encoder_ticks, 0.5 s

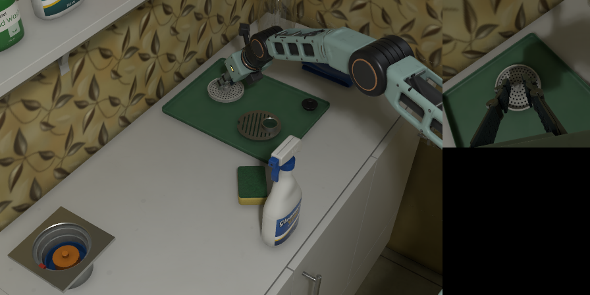R joints 13 77 -2 41 1 24 3, 858 -207 41, 59 -16 -79, -28 -96 -2, 27. Torso joints 427. Base. Camera -2 780 1078, 48 -53 -70, -75 -66 -1
2197,2925,2028,2519,2061,2320,2079,27,427,0,0,2048

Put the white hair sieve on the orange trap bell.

2194,2936,2021,2511,2062,2316,2089,27,427,0,0,2048
